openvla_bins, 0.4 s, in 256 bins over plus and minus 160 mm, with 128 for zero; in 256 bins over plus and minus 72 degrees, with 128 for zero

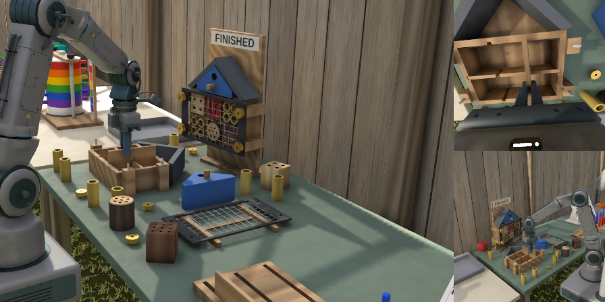R -283 2 1631, -4 95 30, 52 27 -81, 7. Base. Camera 597, 3 -95 -30

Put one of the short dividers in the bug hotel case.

128 135 130 128 128 128 0 128 128 128
